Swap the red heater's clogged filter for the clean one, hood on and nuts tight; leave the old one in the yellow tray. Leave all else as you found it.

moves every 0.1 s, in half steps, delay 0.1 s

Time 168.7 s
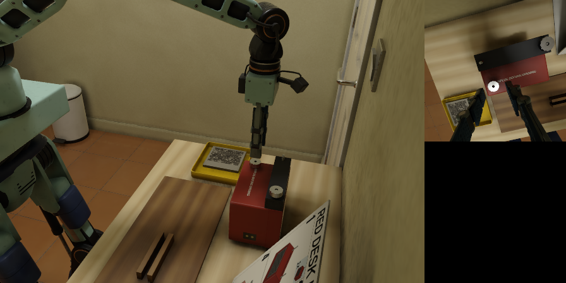C532 R526618436500600500480500402045e444520420

R499500506502480501500
R499500502502492501500
R500500500500498500500
hold
hold
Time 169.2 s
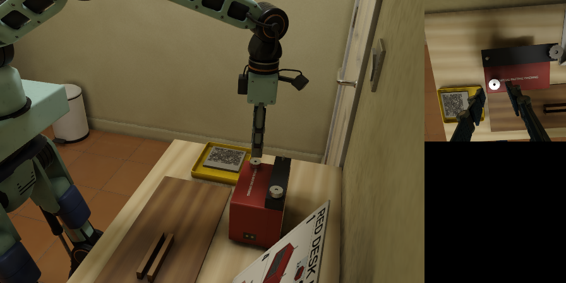C532 R526618437500600500490500401045e444520420

hold
hold
R500502500
hold
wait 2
R502518501
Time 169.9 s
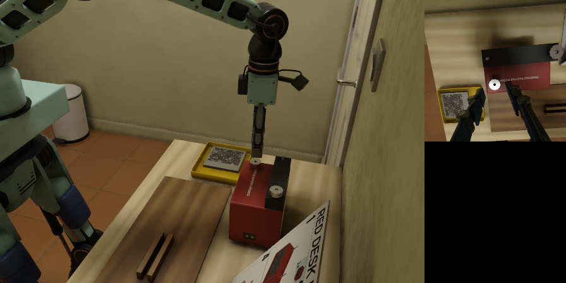C532 R526618437500600500490500401045e445520420

R502536501
R502542501
R500538500
R499532502
R499524502
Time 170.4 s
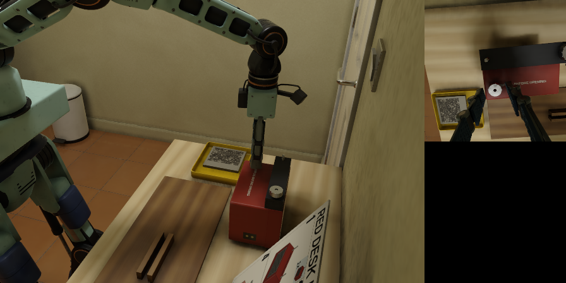C532 R526628437499600500489500401045e447525420

hold
R500502500
R500500500498500499469
hold
hold
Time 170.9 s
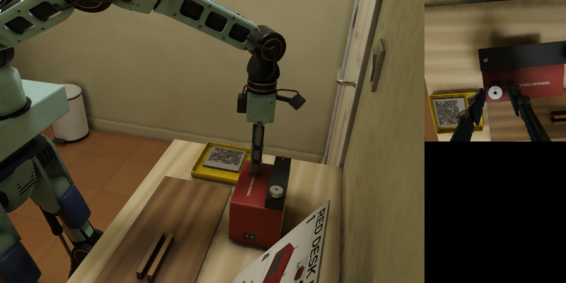C532 R526630438500600500489500401043e447525420

hold
hold
hold
hold
hold
